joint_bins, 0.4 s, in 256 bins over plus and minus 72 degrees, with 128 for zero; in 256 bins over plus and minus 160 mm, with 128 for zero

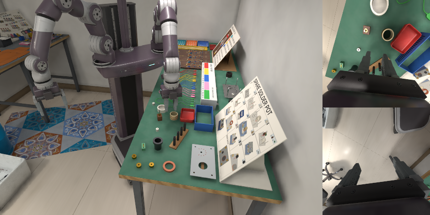R joints 60 13 38 96 0 33 -60, 239 -500 939, 0 0 -100, 0 100 0, 94. L joints -25 40 20 78 -1 42 6, 480 -7 915, 0 1 -100, 34 94 1, 34. Torso joints 723. Base. Camera 1131 -452 1482, -70 42 -58, 51 86 0

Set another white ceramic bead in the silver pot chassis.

128 128 128 128 128 128 128 255 116 148 122 108 128 135 140 99 128 128 128 128
